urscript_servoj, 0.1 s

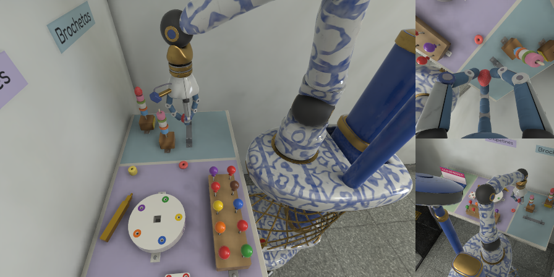R joints -48 12 -60 112 12 62 60, 438 -33 186, 1 0 -100, 23 -97 0, 23, tips 0 -20 146, 16 10 146, -17 10 146. Torso joints 519. Base. Camera 398 449 576, -5 -70 -71, -100 6 0
servoj([-0.8386, 0.2146, -1.0407, 1.9494, 0.2154, 1.0860, 1.0498])
rq_move(214)
set_thumb([0.000, -0.020, 0.146])
set_index([0.016, 0.010, 0.146])
set_middle([-0.017, 0.010, 0.146])
set_torso([0.519])
set_base([0.000, 0.000, 0.0000])

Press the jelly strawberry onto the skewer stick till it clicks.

servoj([-0.6965, 0.3109, -1.0189, 1.7422, 0.2821, 1.2427, 0.9498])
rq_move(241)
set_thumb([0.000, -0.017, 0.145])
set_index([0.011, 0.007, 0.143])
set_middle([-0.012, 0.007, 0.144])
set_base([0.000, 0.000, 0.0005])
